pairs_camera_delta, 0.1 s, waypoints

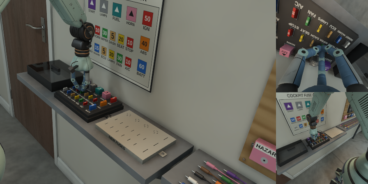R -247 -20 1097, -11 89 44, -70 -38 60, 0, tips 0 -9 147, 6 0 147, -5 2 147. Base. Camera 552, 11 -89 -44

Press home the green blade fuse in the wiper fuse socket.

position x=-2 y=+16 z=+8 rotation rx=-0.1 ry=+0.0 rz=+0.0 grip=+1 thumb thumb_x=+0 thumb_y=+4 thumb_z=-2 index index_x=-5 index_y=-1 index_z=-2 middle middle_x=+4 middle_y=-2 middle_z=-2 | base forward=-1 left=+0 turn_left=+0.0
